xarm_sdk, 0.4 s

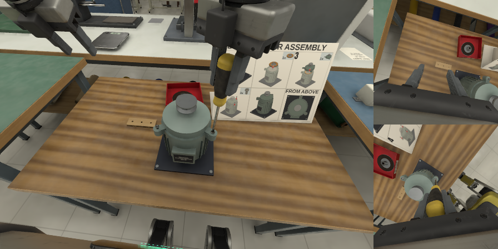R 353 -34 326, 0 0 -100, -70 -71 0, 29. L 468 320 319, 41 2 -91, 3 -100 0, 56. Base. Head 6 51. Camera 115 8 490, 63 7 -78, 11 -99 0
right.set_servo_cartesian([352.5, -34.3, 326.5, 179.9, 0.0, -44.6])
right.set_gripper_position(223)
left.set_servo_cartesian([468.0, 319.7, 318.6, -179.8, -23.9, 1.6])
left.set_gripper_position(435)
base.move(0.0, 0.0, 0.0)
head.move(6.2, 50.9)

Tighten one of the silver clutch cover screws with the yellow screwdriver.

right.set_servo_cartesian([352.4, -34.6, 334.5, 179.9, 0.0, -27.2])
right.set_gripper_position(4)
left.set_servo_cartesian([468.2, 319.7, 318.1, -179.8, -23.9, 1.6])
base.move(-0.1, 0.0, 0.0)
